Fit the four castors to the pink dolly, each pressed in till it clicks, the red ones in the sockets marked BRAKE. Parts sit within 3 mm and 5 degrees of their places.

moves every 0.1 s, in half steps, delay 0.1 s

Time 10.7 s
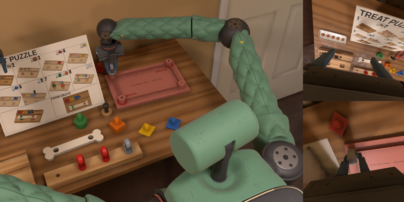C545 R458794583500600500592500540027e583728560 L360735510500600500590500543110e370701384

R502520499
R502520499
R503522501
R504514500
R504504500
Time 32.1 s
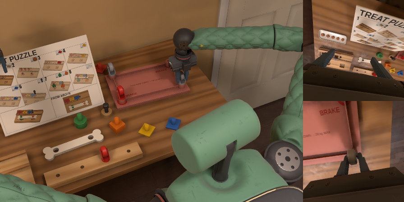C545 R534796569500600500592500540027e659732549 L360735510500600500590500543110e370701385

hold
R502516499
R502506499
R502498499
R502492499
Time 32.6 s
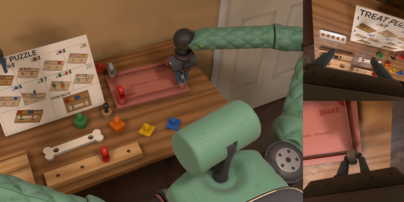C545 R534796569500600500592500540027e659731549 L360735510500600500590500543110e370702385

hold
R503490496
hold
hold
hold
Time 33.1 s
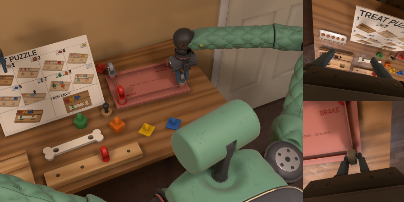C545 R534795569501600500592499540027e659731549 L360735510500600500590500543110e370702384

hold
R502500499499500503524
R502502499
hold
hold
hold
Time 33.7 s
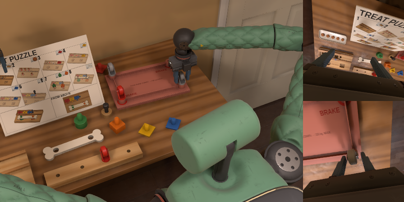C545 R534795569500600500592500540051e659731549 L360735510500600500590500543110e370702385

hold
hold
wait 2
R504480498
R504458498
R501436497
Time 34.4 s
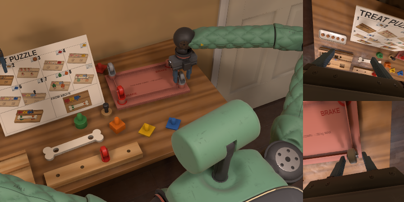C545 R534792569499600500592501540051e660730549 L360735510500600500590500543110e370702385

R494430489e482472501
R473442462e467466506
R452462432
R439478417
R435486412e425476522
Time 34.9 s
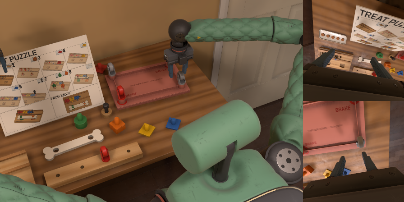C545 R525780557500600500592500540051e652723550 L360735510500600500590500543110e370702385

R437490411e425474520
R436490410e422476519
R436492410e415480519
R437496411e411480516
R436496410e406480514
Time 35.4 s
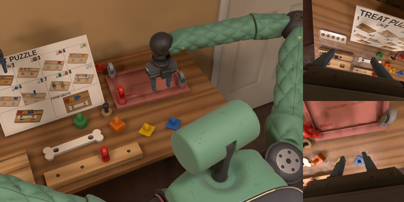C545 R510778536500600500592500540051e637716553 L360735510500600500590500543110e370702385

R437496411e406482512
R437498411e400482508
R437500411e399484506
R437500411e394486502
R436502410e393486499
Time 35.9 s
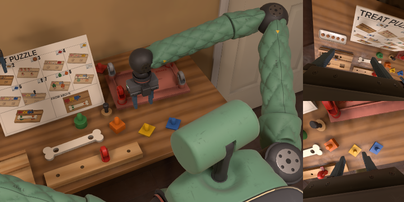C545 R490778511500600500592500540051e608708555 L360735510500600500590500543110e370701385

R438504413e392488492
R438504413
R437506411
R438506413e390494482
R441510416
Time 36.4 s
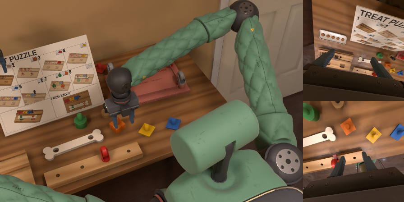C545 R475780491500600500592500540051e586704552 L360735510500600500590500543110e370701385

R445510423
R455512433
R462512446e428506480
R472512461
R482510471500502500500
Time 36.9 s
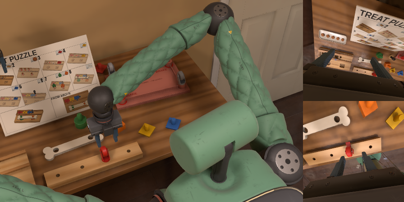C545 R461784472500600500592500540051e561702545 L360735510500600500590500543110e370701385

R493506483
R499500494
hold
hold
R502514499
R502530499
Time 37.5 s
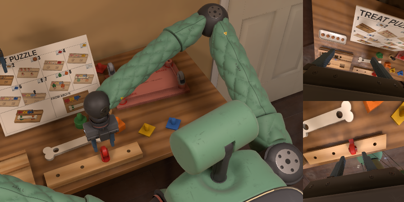C545 R460785470500600500592500539051e558703544 L360735510500600500590500543110e370701385

R504544498
R504546500
R504544500e485526506
R502534499501500502491
R502520499
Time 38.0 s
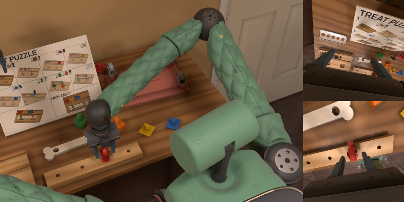C545 R460797471500600500592500539051e555708546 L360735510500600500590500543110e370701385

R504510498
R502502499
hold
R502498499500500500460
R502496499500500500460
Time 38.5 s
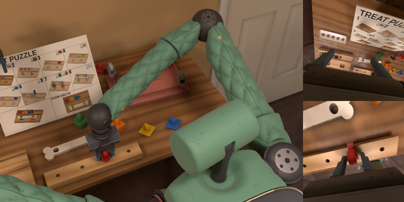C545 R460799471500600500592500539032e554709546 L360735510500600500590500543110e370701385

R502496499500500500490
R504496498500500500490
R504498498500500500490
hold
hold
R502496499
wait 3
R504484498
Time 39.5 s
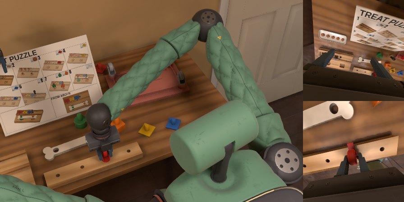C545 R460799470500600500592500539027e554709546 L360735510500600500590500543110e370701385

R504470498
R504456503
R506448508
R513442525
R523444542e550488514
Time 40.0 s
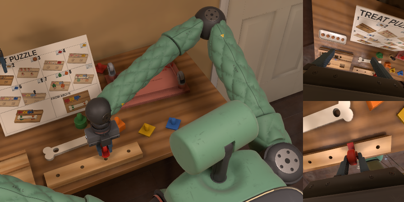C545 R460790472500600500592500539027e559705546 L360735510500600500590500543110e370701385

R532448564e568494520
R540454579e576502523
R545464587e581508525
R546468594e583514524
R547476595e580520523
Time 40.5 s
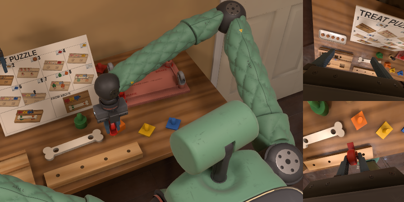C545 R469779491500600500592501539027e581703551 L360735510500600500590500543110e370701385

R547480597e579522521
R547482595e575520517
R548484599e574524515
R547490595e568528513
R548492599e565528511
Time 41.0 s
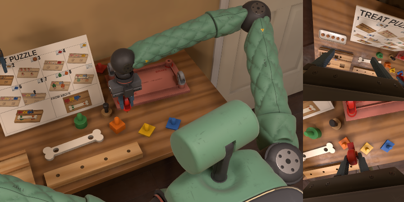C545 R480775514500600500592500539027e599707554 L360735510500600500590500543110e370701385

R547492600e561526508
R547492597e556526506
R547496597e553528506
R547500597e548528504
R547502597e543528504
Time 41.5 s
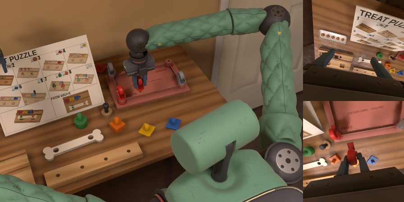C545 R492774540500600500592500539027e618712556 L360735510500600500590500543110e370701385

R548502599e540528503
R548504599e538526503
R548506599e533528503
R547508597e522528504
R547512597e518528504
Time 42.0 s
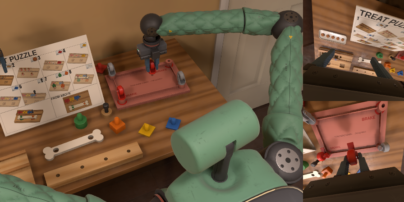C545 R504775566500600500592500539027e630718555 L360735510500600500590500543110e370701385

R548514599e518526504
R547518597e512528505
R544522590e507526505
R538524579
R531522567
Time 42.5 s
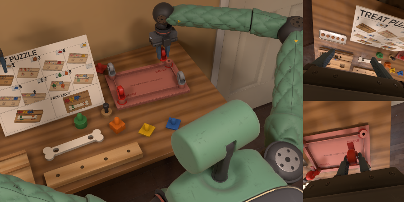C545 R516781594500600500592500539027e638725556 L360735510500600500590500543110e370702384

R527524554
R522524541
R517520527
R510512515
hold
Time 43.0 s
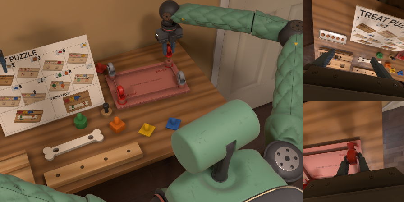C545 R522788605500600500592500539027e639729556 L360735510500600500590500543110e370702384

hold
hold
hold
R502502499
R502508499
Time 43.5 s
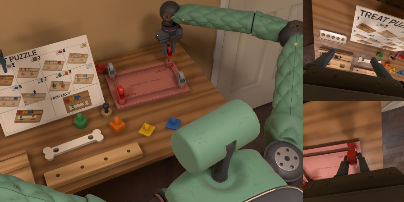C545 R522788606500600500592500539027e639729556 L360735510500600500590500543110e370702384

R502512499
R502512499
R504514498
R504518498
R502522499e485508506
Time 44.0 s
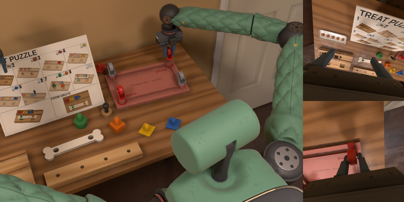C545 R522792605500600500592500539027e639731557 L360735510500600500590500543110e370702384

R502524499
R502522499
R502520499
R502522499
hold
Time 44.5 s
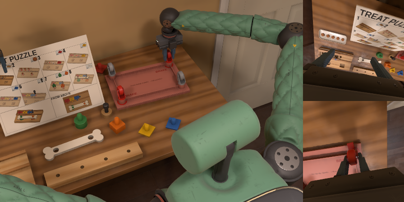C545 R521796606500600501592500539027e639732557 L360734509500600500590500543110e370702384

R502514499
R502504499
R502496499
R504490498
R504488498
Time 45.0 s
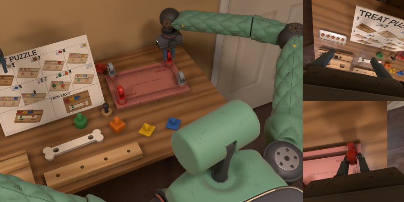C545 R521796606500600500592500539027e639732557 L360735510500600500590500543110e370702385

hold
hold
hold
hold
R501498497499500503524
R501500497
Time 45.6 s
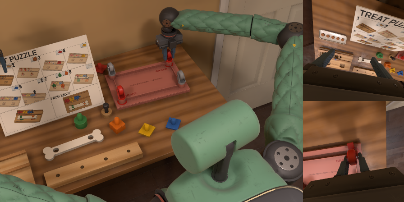C545 R521795606500600501592499539027e639732557 L360735510500600500590500543110e370702384

hold
R504498498498500501500
hold
hold
hold
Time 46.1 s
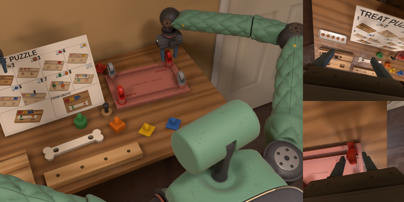C545 R522796606500600500592500539051e639732557 L360735510500600500590500543110e370702384

hold
hold
R502478499
R502456499
R502434499
R504420498e487474498
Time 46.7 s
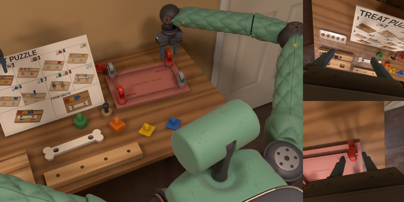C545 R521790605500600500592500539051e639731557 L360735510500600500590500543110e370702384

R508404489e490462494
R514398475e497460490
R525406453e515466485
R533422435
R537448426
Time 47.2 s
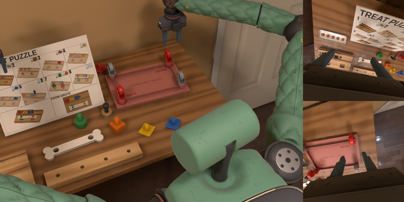C545 R525765597500600500592500539051e645719552 L360735510500600500590500543110e370702384

R536470427
R530486438
R523496454e517500493
R514498472
hold
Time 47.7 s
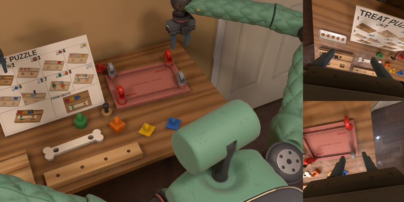C545 R532761583500600500592500539051e654718548 L360735510500600500590500543110e370702385

hold
hold
hold
hold
hold
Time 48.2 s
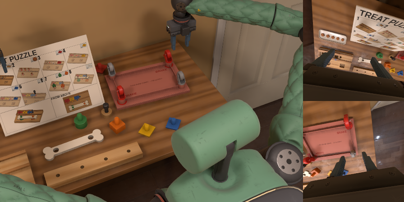C545 R532761583500600500592500539051e654718548 L360735510500600500590500543110e370702385

hold
hold
hold
hold
hold
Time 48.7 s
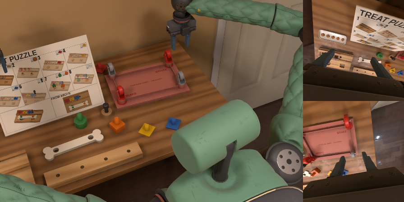C545 R532761583500600500592500539051e654718548 L360735510500600500590500543110e370702385

done
